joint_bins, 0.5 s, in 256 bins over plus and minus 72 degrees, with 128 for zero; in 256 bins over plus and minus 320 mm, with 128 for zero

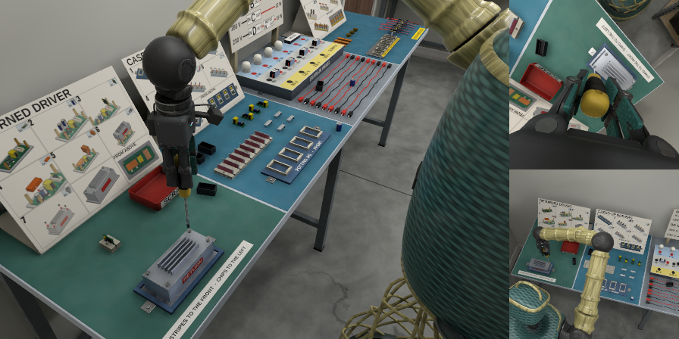R joints 123 7 62 104 -59 -63 57, 615 174 221, 0 0 -100, -41 91 0, 31. Torso joints 636. Base. Camera 197 647 726, 37 -69 -62, -87 -49 3

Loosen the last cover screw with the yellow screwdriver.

143 118 111 129 149 144 224 58 128 128 128 128
